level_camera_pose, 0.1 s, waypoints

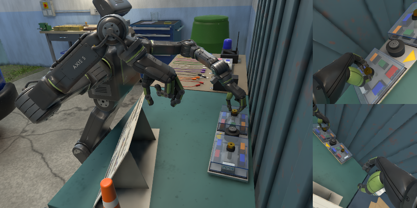R 1 278 529, 0 100 0, 100 0 -6, 46, tips 15 16 124, 24 77 126, 6 77 125, -10 40 66, -21 39 59. L 366 565 948, 0 100 1, -79 0 62, 20, tips 24 -30 124, 25 -69 126, 6 -62 124, -10 -43 56, -22 -42 51. Base. Camera 660, -2 48 88, 100 5 0
R500569382500600500600500494046t500500500i500500500m500500500r500500500l500500500 L592641487500600501421500562020t500500500i500500500m500500500r500500500l500500500 B500500500

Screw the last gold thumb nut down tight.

R500569382500600500600500494047t500499500m501501500 L591637487500600500422500562041t494511501i499492499m500486501r500502506l500500502
